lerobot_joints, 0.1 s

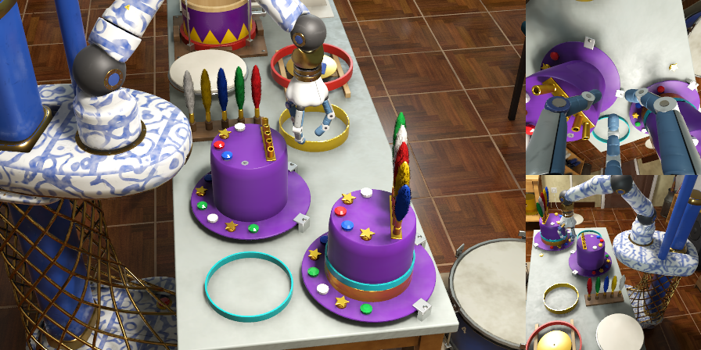R joints -54 43 -60 107 44 58 17, 494 80 218, -1 0 -100, 74 -67 -1, 40, tips 0 -28 147, 24 14 147, -24 14 146. Torso joints 587. Base. Camera 685 -1323 1260, -16 75 -64, 98 19 -2
{"j1.pos": -54.5, "j2.pos": 42.8, "j3.pos": -60.1, "j4.pos": 107.1, "j5.pos": 44.3, "j6.pos": 57.7, "j7.pos": 17.0, "grip.pos": 28, "thumb_x.pos": 0.0, "thumb_y.pos": -28.2, "thumb_z.pos": 146.6, "index_x.pos": 24.1, "index_y.pos": 13.8, "index_z.pos": 146.9, "middle_x.pos": -24.3, "middle_y.pos": 14.1, "middle_z.pos": 146.5, "t1.pos": 586.8, "forward.pos": 0.0, "left.pos": 0.0, "turn_left.pos": 0.0}

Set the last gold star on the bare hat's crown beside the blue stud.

{"j1.pos": -51.3, "j2.pos": 48.3, "j3.pos": -58.6, "j4.pos": 101.5, "j5.pos": 48.2, "j6.pos": 58.9, "j7.pos": 25.8, "grip.pos": 28, "thumb_x.pos": 0.0, "thumb_y.pos": -27.6, "thumb_z.pos": 147.1, "index_x.pos": 24.3, "index_y.pos": 13.8, "index_z.pos": 146.9, "middle_x.pos": -23.9, "middle_y.pos": 14.0, "middle_z.pos": 146.5, "t1.pos": 586.8, "forward.pos": 0.0, "left.pos": 0.2, "turn_left.pos": 0.0}
